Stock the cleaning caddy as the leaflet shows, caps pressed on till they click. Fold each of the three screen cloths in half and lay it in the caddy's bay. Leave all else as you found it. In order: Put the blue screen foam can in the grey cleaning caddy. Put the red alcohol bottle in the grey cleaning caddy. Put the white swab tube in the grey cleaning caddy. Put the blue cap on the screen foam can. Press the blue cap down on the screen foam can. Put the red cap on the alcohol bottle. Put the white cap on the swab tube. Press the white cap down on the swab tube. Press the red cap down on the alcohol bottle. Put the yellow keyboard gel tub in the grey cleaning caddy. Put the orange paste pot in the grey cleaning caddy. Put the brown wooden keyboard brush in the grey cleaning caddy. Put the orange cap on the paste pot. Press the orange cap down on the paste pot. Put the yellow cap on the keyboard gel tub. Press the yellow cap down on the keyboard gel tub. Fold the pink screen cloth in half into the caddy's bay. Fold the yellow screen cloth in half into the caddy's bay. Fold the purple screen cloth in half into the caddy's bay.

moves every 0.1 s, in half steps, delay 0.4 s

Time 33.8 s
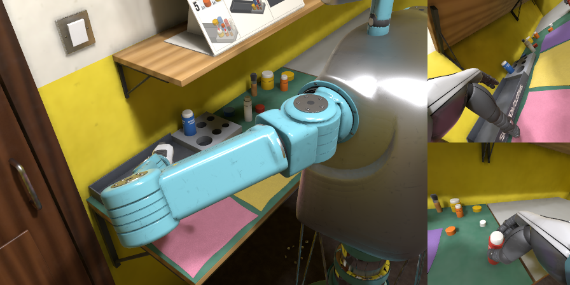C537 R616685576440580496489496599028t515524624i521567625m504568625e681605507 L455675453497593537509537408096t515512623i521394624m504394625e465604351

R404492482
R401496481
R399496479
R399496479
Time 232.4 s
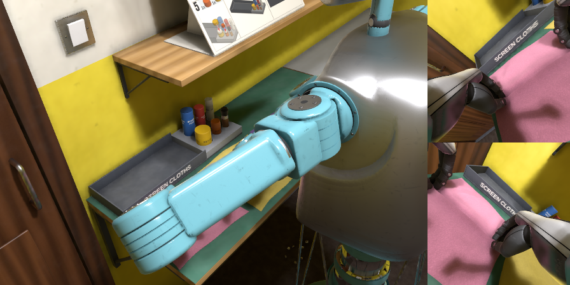C537 R485700454495600497426499567002t516543622i521558624m504560625e555649493 L451700420505600503574498433000t515457622i521444625m505444624e470608344

R500502502 L500500500i500514494
R498498504 L500496500
R496494504 L502492500500500502500
R496488504 L502486500502500504500
R498482502 L502482498
R498480502 L502480498502500502500
R496480502 L502480498502500502500
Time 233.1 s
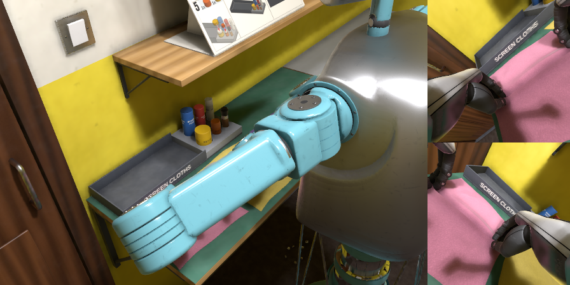C537 R485700454495600497426499567001t516543622i521558624m504559624e555649493 L451700420505600502574498433000t515457622i522445625m505446623e470608344

R496478502t501516493 L502478500502500504500
R498474500502500502500 L500474500
R498470500 L500470500502500502500
R498466500502500502500i499488496m501495498 L500468500502500502500
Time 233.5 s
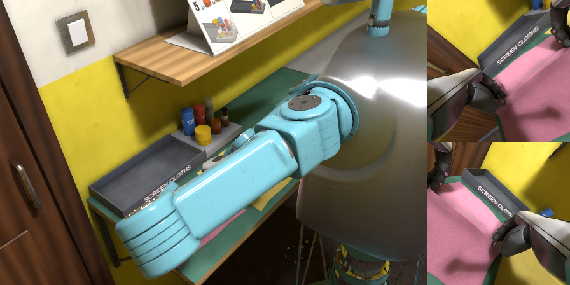C537 R485696455495600497426498567000t516543622i521558624m504559624e555648494 L451696420503600504574500433000t515456622i523445625m505446623e472607341

R500464500502500502500e491484507 L500466500502500502500
R500464500502500504500 L500464500502500504500
R500466502t501517493 L500464500
R500466500502500502500m500495498 L500466500502500502500
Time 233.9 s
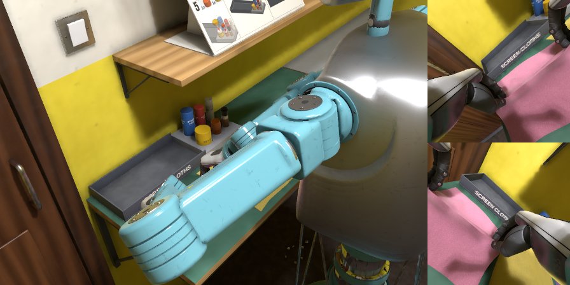C537 R484691455494600498426497567000t516543622i521558624m504559624e553646495 L451690420501600506574503433000t515456622i523445625m505446623e474606338

R498464502504500504500 L498464502504500504500
R498464502505500506500i499487495m500494498 L498464502505500506500
R498466504505500506500 L498466504505500506500
R498466504507500505500e489480507 L497466506507500505500
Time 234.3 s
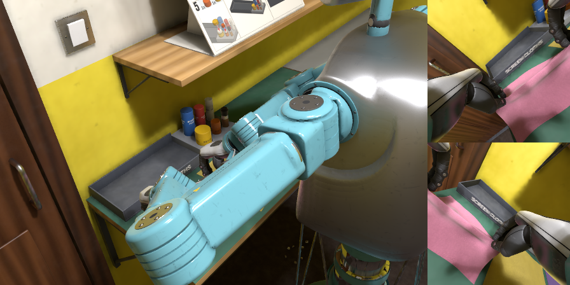C537 R484683455493600500426495567000t516543622i521558625m505559624e552643496 L451683420499600507574505433000t515456622i523445625m505446623e477604335

R497464506507500507500e483468512 L497464506507500507500
R497464506507500507500e483464514 L497464506507500507500
R497466508507500507500e489472509 L497466506507500507500
R499470506507500505500e492482505 L497470506507500507500e511504491
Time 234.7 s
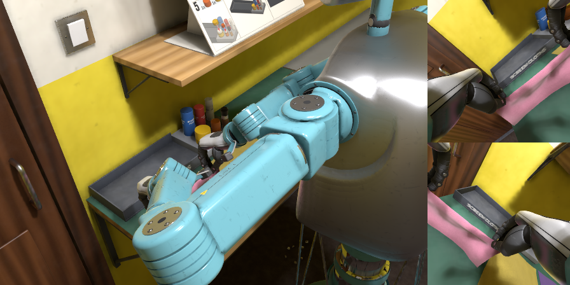C537 R484676456489599503427490567000t516543622i520558625m504559624e550641497 L451675421496599511574510433000t515456622i523445625m505446623e480603332

R498476504505500506500e494488503 L498474504505500506500
R498484504 L498484502502500504500
R498490502502500502500 L500490502
R500494502
